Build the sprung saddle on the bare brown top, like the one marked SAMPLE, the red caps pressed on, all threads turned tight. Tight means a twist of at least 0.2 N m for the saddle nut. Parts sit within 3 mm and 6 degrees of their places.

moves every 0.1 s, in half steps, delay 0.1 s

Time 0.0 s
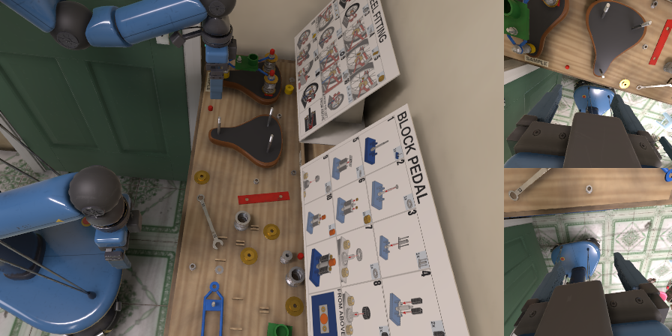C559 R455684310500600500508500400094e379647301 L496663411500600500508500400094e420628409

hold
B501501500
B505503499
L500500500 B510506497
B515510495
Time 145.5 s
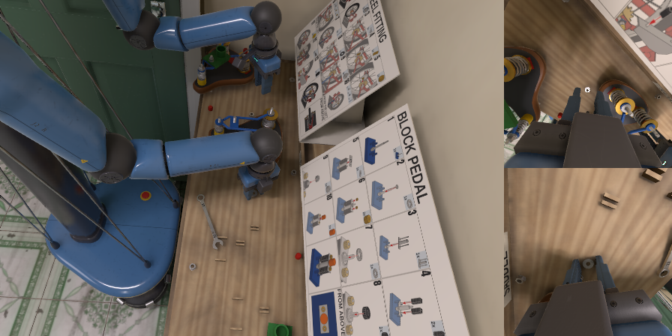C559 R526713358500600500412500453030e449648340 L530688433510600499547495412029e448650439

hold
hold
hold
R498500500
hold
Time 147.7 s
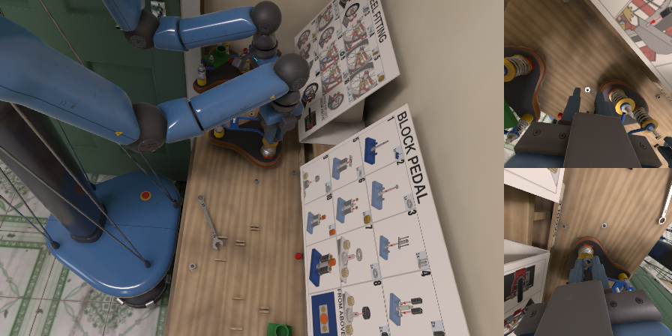C559 R536682383500600500412500453019e464639352 L530688433510600500547495412029e448650439

hold
R499500518
R495502534
R495504528
R498506512
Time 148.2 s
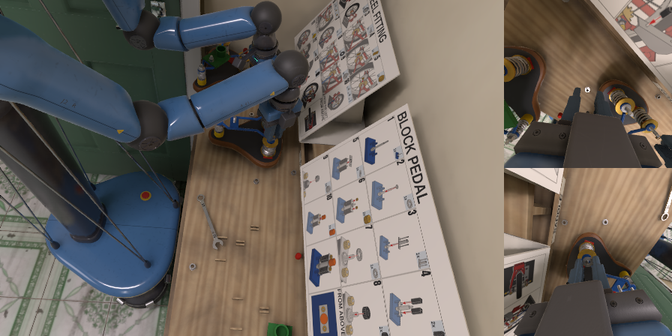C559 R535683388500600500412500453019e464638355 L530688433510600500547495412029e448650439

R500508504
R500510500
R498510500
R498510500
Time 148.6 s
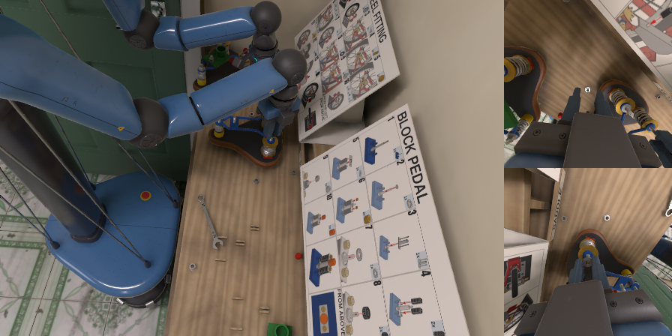C559 R535685388500600500412500453019e464638355 L530688434510600499547495412029e448650439

hold
hold
hold
R500516498
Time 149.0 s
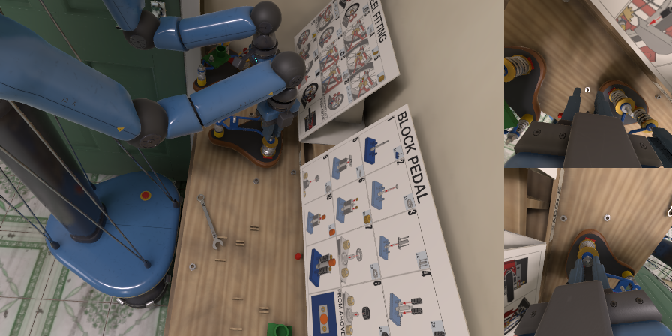C559 R535686389500600500412500453019e464638355 L530688434510600499547495412029e448650439

R500528498
R500520500
hold
hold
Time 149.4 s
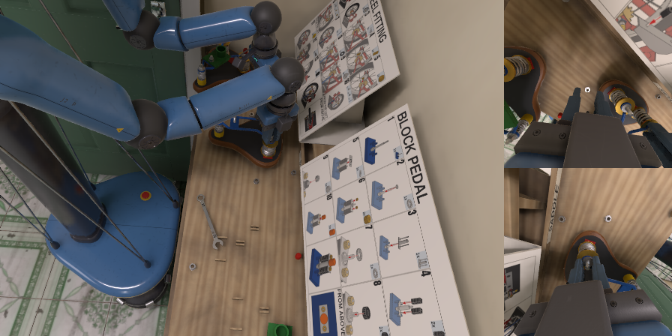C559 R535689388500600500412500453019e463639354 L530688433510600500547495412029e448650439

R500502500500500500510
R500502500500500500509
hold
hold
hold
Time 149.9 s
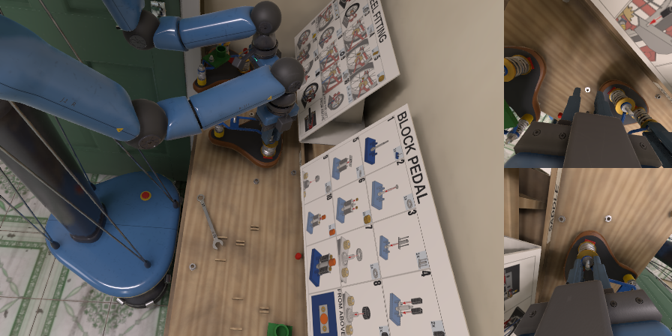C559 R535690388500600500412500453028e463639354 L530688434510600499547495412029e448650439

hold
hold
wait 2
R500474500
R498452494 L502502504502500500471
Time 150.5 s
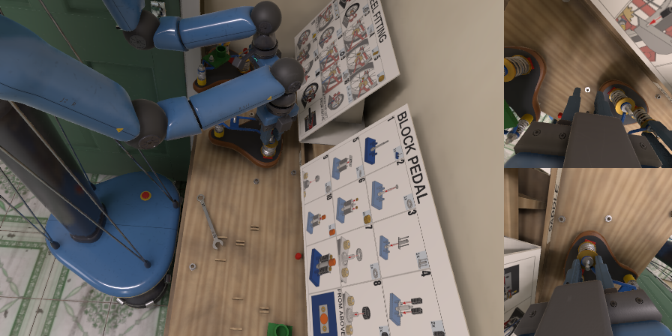C559 R535689388500600500412500453028e463639354 L530688434510600499547495412029e448650439

R489456462500500496500 L515514522516506497500
R478478429502500494500 L529526543534512495500
R473506413502500494500 L536530553552522494500
R475526417502500494500 L538528555564532496500
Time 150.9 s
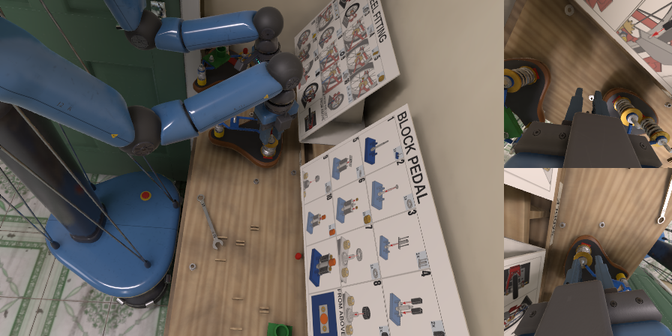C559 R532682378503600501412503453028e457644348 L535692440512598516542509410007e450649437

R480530433500500494500 L536526553568540500500
R484524450 L534520549566544502500
R489516470 L533518545564548506500
R496506486500500500500 L533518543562550510500
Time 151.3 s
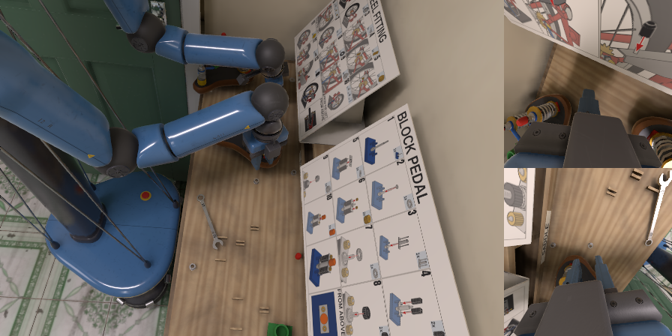C559 R528688365506600502412506453028e450648342 L542698451523580555514553417000e451649434

L533516539556548512500
R500500500 L531516535550546512500
L529518531540540511500
R500500500 L525518527530530509500
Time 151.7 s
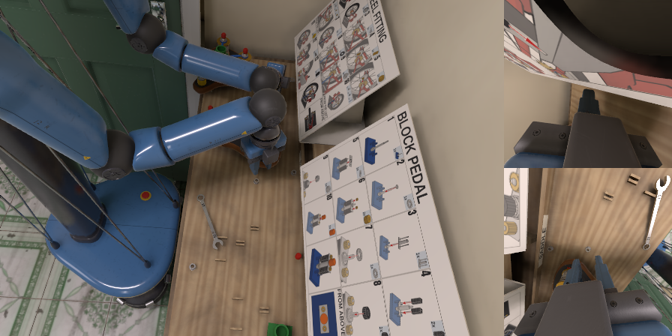C559 R528688364506600502412506453028e449648342 L549702460539557572483582445000e451649434

L517512519518518505500
L508506510508508504500
L502502504
hold
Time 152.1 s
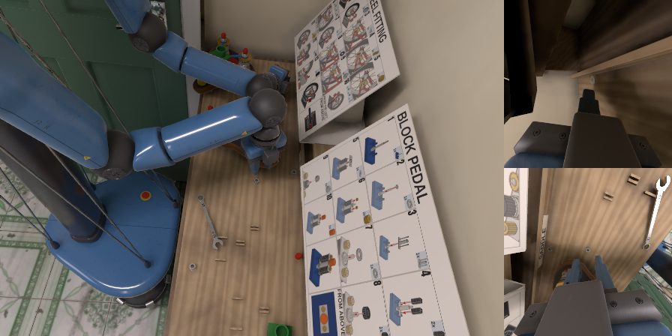C559 R528688364506600502412506453028e449648342 L553704463545550574473587458000e452648434

hold
hold
hold
L511510518
L519522533
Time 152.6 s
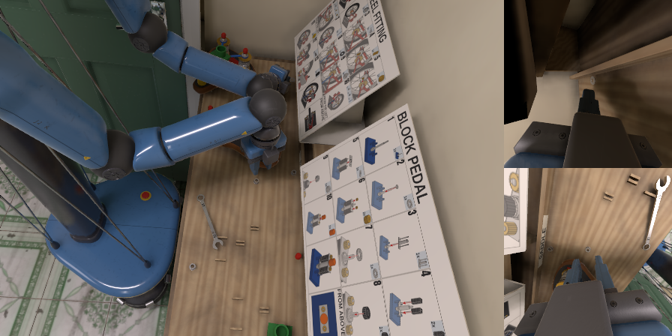C559 R528688364506600502412506453028e449648342 L554705465545550574473587458000e453648435

L523528537
L521528535
L517522527
L509514518
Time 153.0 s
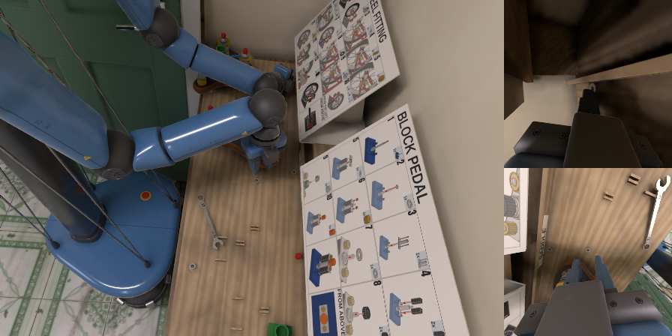C559 R528688364506600502412506453028e449648342 L558711472545550574473587458000e461645436

L488506504
L468506497
L458506493
L456506491
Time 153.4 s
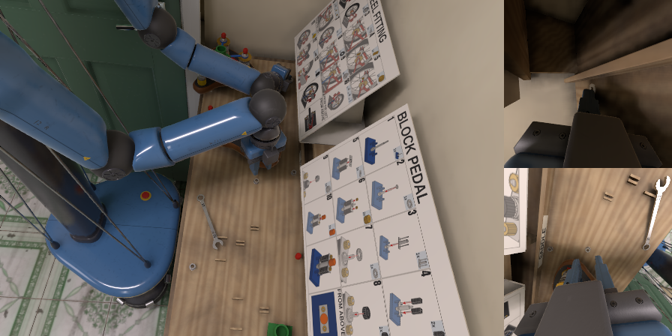C559 R528688364506600502412506453028e449648342 L554711472546549574474587458000e455647437

L454506492
L454506490
L454506490
L454506490
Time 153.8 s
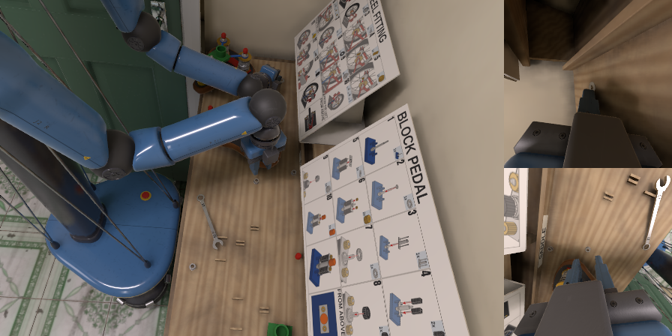C559 R528688364506600502412506453028e449648342 L545711470546549574474587458000e445651437

L454506492
L460502491
L472498495
L486494498
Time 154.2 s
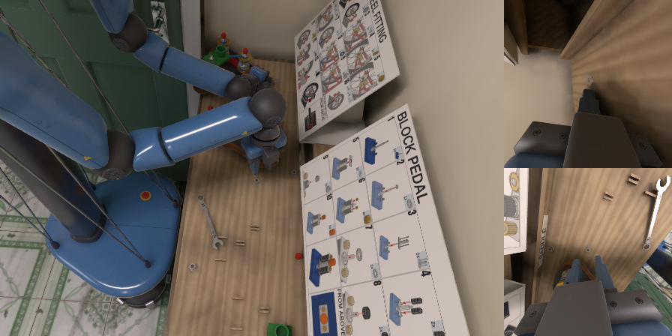C559 R528688364506600502412506453028e449648342 L537711468546550574474587458000e437653438

L498486498500500500500
L500482500
L500488500
hold
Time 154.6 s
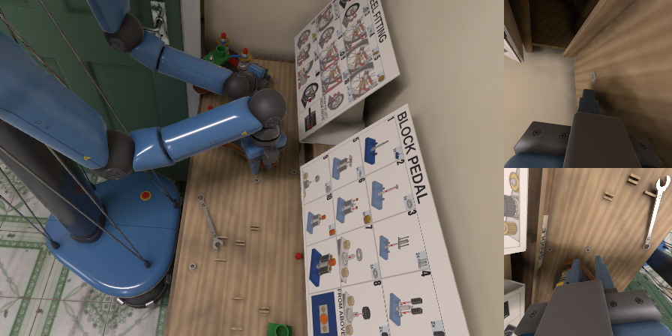C559 R528688364506600502412506453028e449648342 L537708468546550574474587458000e436653438

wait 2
R500502500
Re496490500 Le504488500
Re494480498 Le508476498
Re494474498 Le512470498
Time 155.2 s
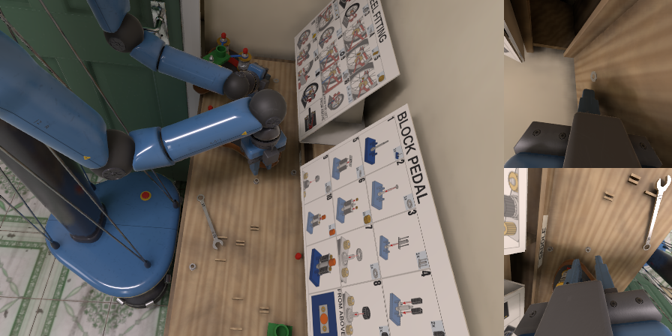C559 R528688364506600502412506453028e449646342 L537708468546550574474587458000e437650438

R498500500e494476498 Le512472498
R498498500e496480498 Le510478498
R500498500e498490500
hold
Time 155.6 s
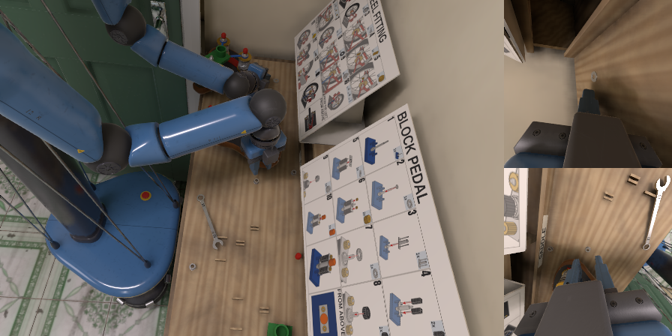C559 R528688364506600502412506453028e448642341 L537708468546550574474587458000e439646437

hold
hold
R500500496500498500513 L498496498498498500500
R503502470500494498500 L490486486492492498500
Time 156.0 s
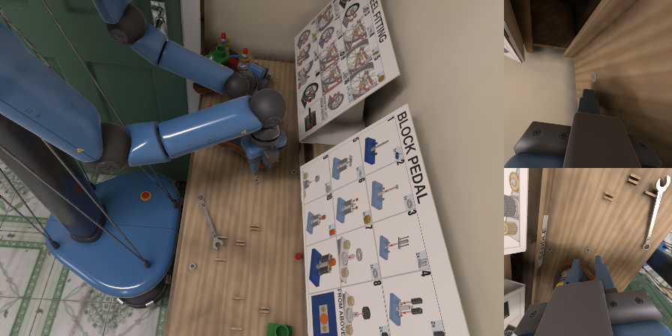C559 R528688364506600502412506452028e448642341 L537708468545550574474587457000e438646437

R506504438500490498500 L485476474482486499500
R509504406500480498500 L495476484466472497500
R512506384500468496500 L510480502452460494530
R516508371498460494500 L518484509442456492500
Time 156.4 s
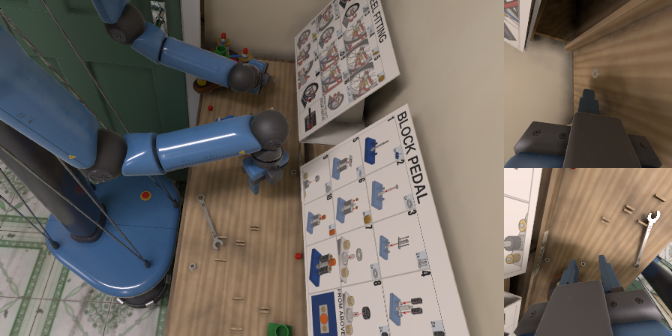C559 R530689345508600503421508439041e447643335 L536704465533566567487574434000e440646438

R516508371496456492500 L520488509440458492500
R514508373494450492500 L522488509438462490500
R514508371492448490500 L522486509438466488500
R514506371490448490500 L524482507440470486500
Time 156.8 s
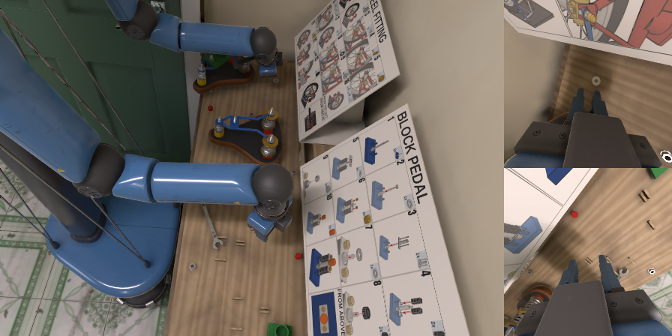C559 R534692316513599504448510415041e447642328 L541701467523589538515535408030e447644442

R514506371490450490500 L524484507446474486500
R516506369488452492500 L524500507458482487500
R518506369488456492500 L522518505472490491500
R516506377488466494500 L514520504486496494500
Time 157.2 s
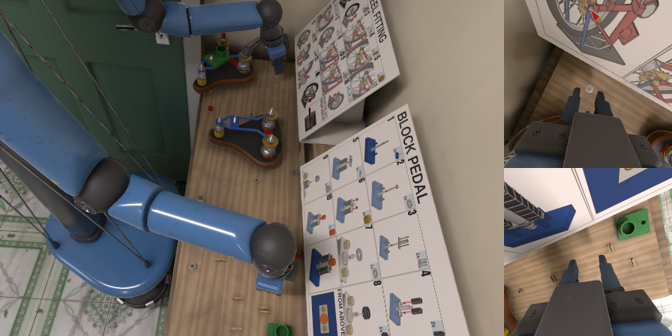C559 R537693288518598502482505402041e453639318 L546701469528595511531502405030e451642447

R512508392490474494500 L506512502
R510520424492482496500
R509532458496490498500 L498500498500500500500
R505526482 L498500500
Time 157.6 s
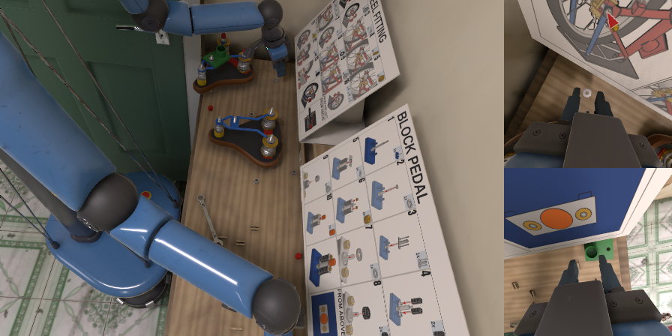C559 R539698271521598500497501400041e458635310 L547702469529595510531500405030e452642447

R504512496
R502504502498500500500
hold
hold
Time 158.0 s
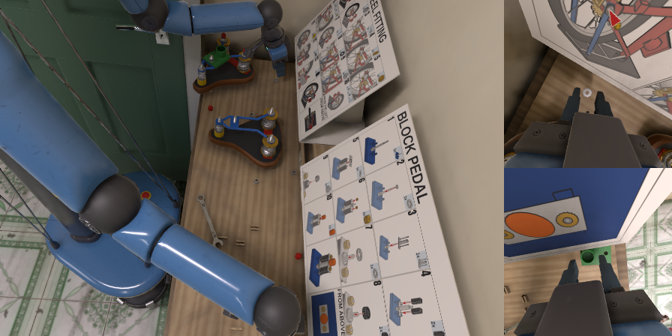C559 R540699270521598499497500400041e458635309 L547703469529595509531500405030e452642447

R498500500
hold
hold
L504524500
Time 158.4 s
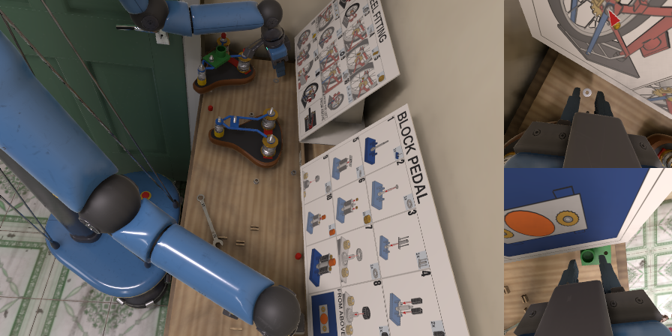C559 R540700270521598499497500400041e458635310 L547703469529595510531500405030e452642447

L510546502
L510546502
L508534502
R500500500 L502518500
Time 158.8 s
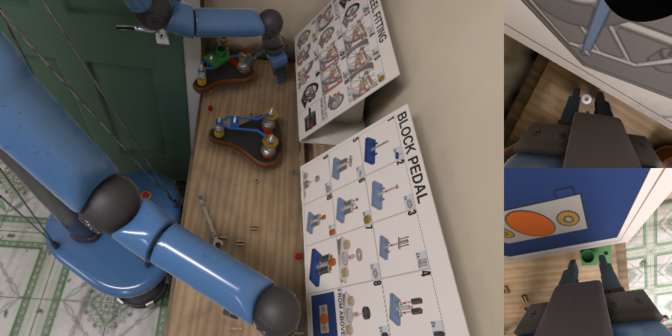C559 R540700270521598499497500400041e458635310 L549712469529595509531500405030e455641448

L500504500
hold
L500502500500500500486
hold
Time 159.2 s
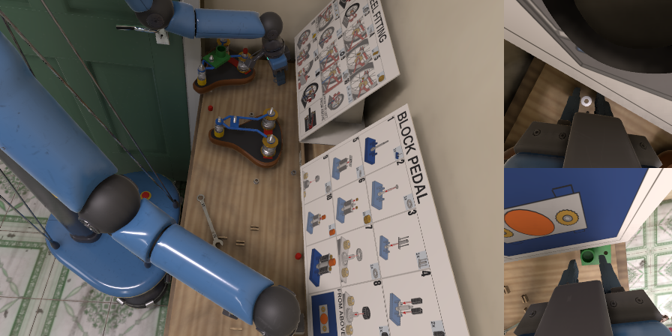C559 R540700270521598499497500400041e458635310 L549712469529595510531500405030e455641448

hold
hold
hold
hold
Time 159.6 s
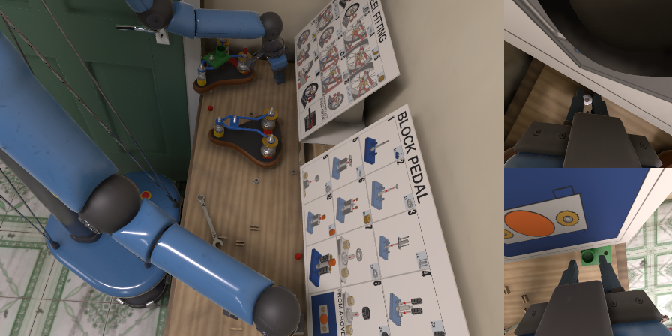C559 R540700270521598499497500400041e458635310 L549712469529595510531500405019e455641448

L500502502500500500497
hold
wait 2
L492470494
L481440485500502500500
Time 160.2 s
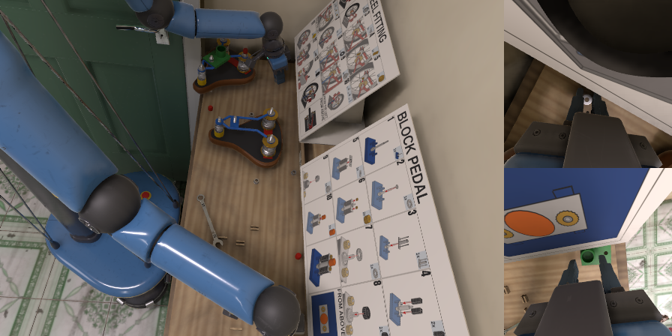C559 R540700270521598499497500400041e458635310 L548710469529595510531500405019e454641447

L462430449500504500500
L441436414500506500500
L429440396500510502500
L428444392500512502500
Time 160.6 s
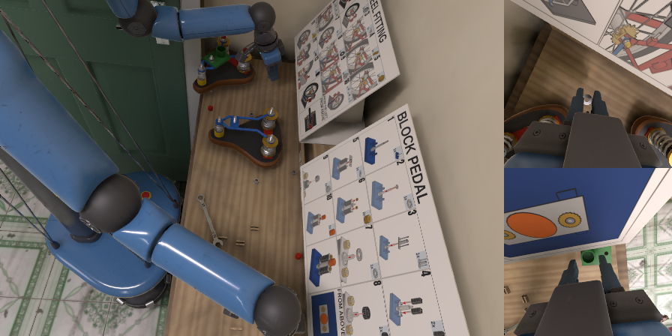C559 R540700270521598499497500400041e458635310 L537696453529595508527500404019e441645442

L430446392500512502500
L430448392500510500500
L428452390498510500500
L426458390498508500500
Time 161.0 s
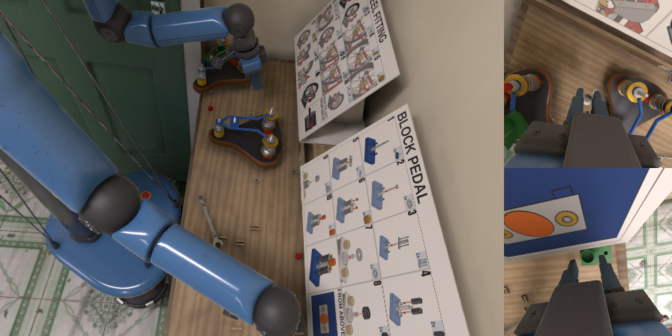C559 R540700270521598499497500400041e458635310 L522685430530595506519500402019e428647439

L428472392498506500500
L433486398498506500500
L445500418
L460508437498502500500
